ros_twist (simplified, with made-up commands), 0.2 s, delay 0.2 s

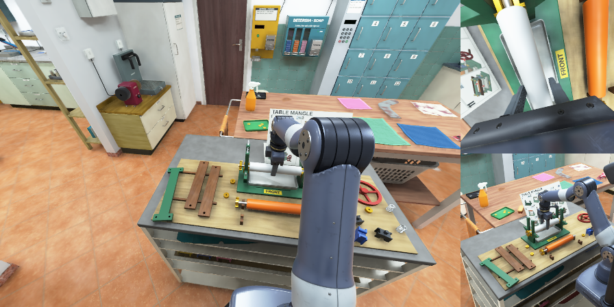R 588 50 98, 0 0 -100, -100 0 0, 48. Base. Camera 25 165 662, 75 10 -66, 14 -99 0

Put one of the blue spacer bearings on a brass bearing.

twist: {linear: {x: -0.018, y: -0.016, z: 0.135}, angular: {x: 0.01, y: 0.03, z: -0.11}}
gripper: {position: 0.048}
cmd_vel: {linear: {x: 0.000, y: 0.000}, angular: {z: 0.00}}
